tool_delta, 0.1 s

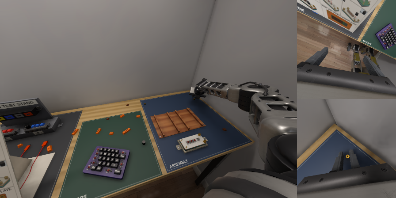R 377 449 664, 22 77 61, 94 0 -34, 20. L -398 220 -13, 0 100 0, 88 0 48, 110. Base. Head -29 36. Camera 1301, 0 58 81, 100 0 0

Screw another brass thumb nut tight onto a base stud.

R492500509500500500500 L500500500 E500500
